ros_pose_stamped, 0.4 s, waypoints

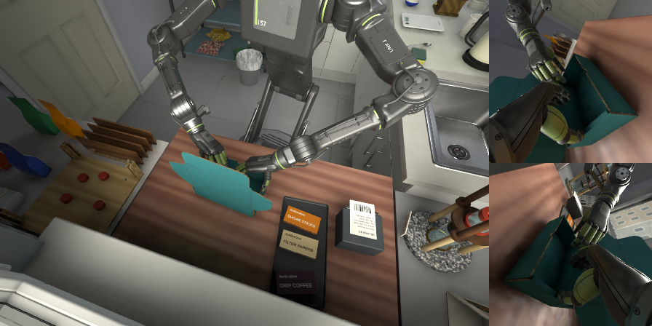R 549 24 95, 44 16 -88, -10 99 13, 59, tips 14 9 124, 21 83 125, 4 83 125, -12 84 122, -28 86 110. L 531 169 91, 48 -4 -88, -13 99 -11, 69, tips 15 -5 124, 21 -89 125, 4 -89 125, -13 -89 122, -28 -91 109. Base. Camera 851 352 770, -47 -30 -83, -53 85 -1
right_pose: {position: {x: 0.5491, y: 0.0240, z: 0.0955}, orientation: {x: -0.031, y: 0.970, z: 0.074, w: 0.231}}
right_gripper: {position: 0.0586}
right_thumb: {thumb_x: 0.0145, thumb_y: 0.0095, thumb_z: 0.1241}
right_index: {index_x: 0.0207, index_y: 0.0831, index_z: 0.1255}
right_middle: {middle_x: 0.0039, middle_y: 0.0831, middle_z: 0.1253}
right_ring: {ring_x: -0.0124, ring_y: 0.0838, ring_z: 0.1217}
right_little: {little_x: -0.0276, little_y: 0.0857, little_z: 0.1096}
left_pose: {position: {x: 0.5305, y: 0.1693, z: 0.0908}, orientation: {x: -0.076, y: 0.966, z: -0.040, w: 0.243}}
left_gripper: {position: 0.0687}
left_thumb: {thumb_x: 0.0145, thumb_y: -0.0049, thumb_z: 0.1241}
left_index: {index_x: 0.0208, index_y: -0.0886, index_z: 0.1254}
left_middle: {middle_x: 0.0042, middle_y: -0.0887, middle_z: 0.1255}
left_ring: {ring_x: -0.0128, ring_y: -0.0891, ring_z: 0.1219}
left_little: {little_x: -0.0275, little_y: -0.0910, little_z: 0.1086}
base: {forward: 0.0000, left: 0.0000, turn_left: 0.000}

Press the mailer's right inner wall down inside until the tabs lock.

right_pose: {position: {x: 0.5492, y: 0.0235, z: 0.0822}, orientation: {x: -0.032, y: 0.969, z: 0.073, w: 0.232}}
right_gripper: {position: 0.0583}
right_thumb: {thumb_x: 0.0150, thumb_y: 0.0099, thumb_z: 0.1242}
right_index: {index_x: 0.0206, index_y: 0.0829, index_z: 0.1256}
right_middle: {middle_x: 0.0039, middle_y: 0.0832, middle_z: 0.1252}
right_ring: {ring_x: -0.0124, ring_y: 0.0835, ring_z: 0.1218}
right_little: {little_x: -0.0274, little_y: 0.0853, little_z: 0.1094}
left_pose: {position: {x: 0.5272, y: 0.1676, z: 0.0848}, orientation: {x: -0.077, y: 0.967, z: -0.046, w: 0.239}}
left_gripper: {position: 0.0667}
left_thumb: {thumb_x: 0.0218, thumb_y: -0.0069, thumb_z: 0.1246}
left_index: {index_x: 0.0207, index_y: -0.0883, index_z: 0.1255}
left_middle: {middle_x: 0.0042, middle_y: -0.0889, middle_z: 0.1255}
left_ring: {ring_x: -0.0127, ring_y: -0.0893, ring_z: 0.1219}
left_little: {little_x: -0.0278, little_y: -0.0905, little_z: 0.1085}
base: {forward: -0.0001, left: 0.0000, turn_left: 0.000}
